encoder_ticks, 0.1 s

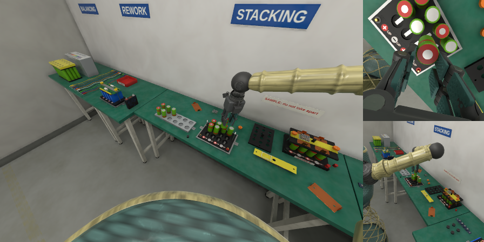R joints 123 43 57 116 -73 -72 50, 656 -163 168, 0 0 -100, 23 -97 0, 31. Torso joints 592. Camera 130 12 644, 71 12 -70, 17 -99 0
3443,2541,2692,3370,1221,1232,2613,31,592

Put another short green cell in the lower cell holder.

3415,2542,2671,3378,1182,1262,2625,22,593
